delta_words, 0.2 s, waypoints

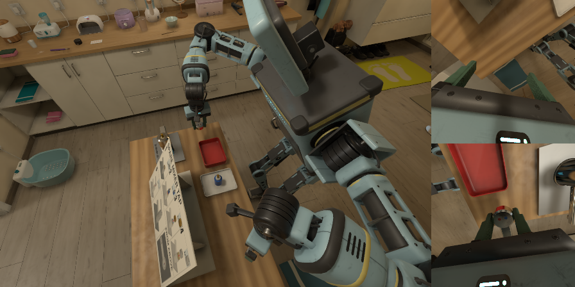R -101 712 651, -1 100 1, -96 0 -29, 41. L 103 586 120, 0 100 0, 57 0 82, 110. Base. Camera 825, -2 80 60, 100 3 0

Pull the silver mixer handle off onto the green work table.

R right 23 down 48 away 11 cw 1 close 11 L right 0 B500500500
